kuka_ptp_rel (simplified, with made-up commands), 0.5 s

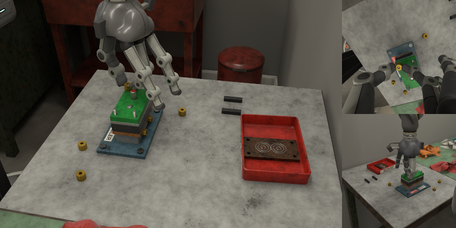R joints -5 23 5 126 -13 37 20, 479 64 105, -1 0 -100, 95 -31 0, 13, tips 0 -20 175, 30 101 173, 0 17 177, -30 105 172. Torso joints 771. Base. Camera 780 -533 512, -26 75 -60, 95 31 -3

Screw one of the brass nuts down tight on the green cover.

PTP_REL {A1 8.88, A2 0.37, A3 9.96, A4 0.31, A5 -7.42, A6 -0.11, A7 -35.99}
GRIP(20.5)
SET_thumb({thumb_x 0.0, thumb_y -8.8, thumb_z 2.1})
SET_index({index_x 0.0, index_y 6.7, index_z -4.1})
SET_middle({middle_x 0.0, middle_y 11.7, middle_z 3.5})
SET_ring({ring_x 0.0, ring_y 6.1, ring_z -4.3})
